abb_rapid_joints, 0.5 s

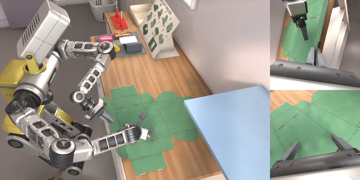R joints 95 41 -111 82 -43 41 -61, 548 -98 818, 18 70 -70, 97 -24 0, 110. L joints 98 -2 -107 116 -135 92 47, 393 -75 836, 74 -8 -66, -66 -26 -71, 8. Torso joints 280. Base. Camera 567 -842 1817, -5 71 -70, 100 9 2
T_ROB_R: MoveAbsJ [94.8,40.9,-111.2,82.1,-42.7,40.6,-60.6], vmax, fine, tool0;
T_ROB_R: g_MoveTo 110.0;
T_ROB_L: MoveAbsJ [97.7,-2.1,-107.1,116.0,-134.8,92.3,46.8], vmax, fine, tool0;
T_ROB_L: g_MoveTo 7.6;
Set_torso [280.2];
Set_base [0.0,0.0,0.0];

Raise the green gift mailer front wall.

T_ROB_R: MoveAbsJ [97.4,42.6,-110.9,82.0,-42.8,44.4,-59.9], vmax, fine, tool0;
T_ROB_L: MoveAbsJ [97.8,-1.6,-106.8,116.0,-134.6,91.9,46.5], vmax, fine, tool0;
T_ROB_L: g_MoveTo 0.0;
